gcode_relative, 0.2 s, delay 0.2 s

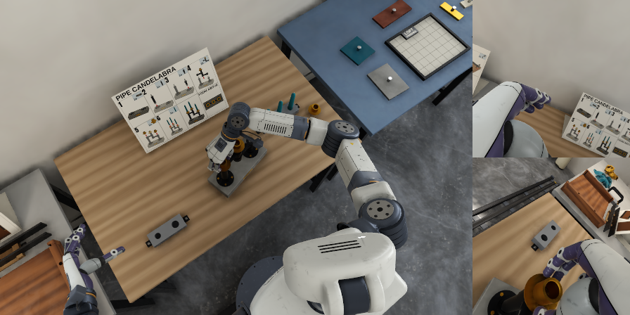R 537 -77 233, 0 -1 -100, -16 99 -1, 38, tips 15 20 124, 24 73 125, 7 74 126, -10 41 65, -22 39 59. L 458 341 531, 39 -76 -52, -89 -45 0, 96, tips 15 12 123, 21 -106 124, 4 -106 125, -13 -107 122, -28 -104 102. Base. Camera 147 131 1435, 29 -20 -93, -60 -80 -2

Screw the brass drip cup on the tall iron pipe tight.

T1 G91 G1 X0.1 Y0.2 Z0.4 A0.2 B0.0 C18.8 S25.4
T1 M100 (thumb) 0.1 1.7 0.0
T1 M100 (index) 0.0 -2.5 0.0
T1 M100 (middle) 0.0 -2.0 0.0
